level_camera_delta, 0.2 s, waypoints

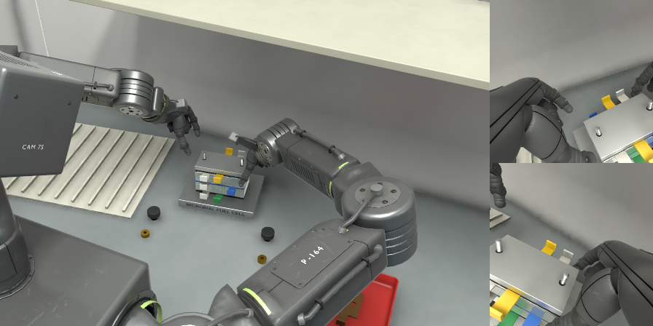R 30 689 850, -37 92 8, 21 0 98, 48, tips 12 -2 104, 12 81 106, 5 37 56, -8 35 50, -18 34 45. L -87 634 875, 37 93 -8, -21 0 -98, 37, tips 12 -5 105, 12 -73 106, 5 -36 63, -9 -34 56, -18 -33 50. Base. Camera 1575, 2 62 78, 100 -4 0

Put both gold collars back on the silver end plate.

R515446497499499499499t501500500i500498500m500500506r500499503l500499503 L501500500500501500499t500500500i500500500m500500499r500500500l500499500 B501500500
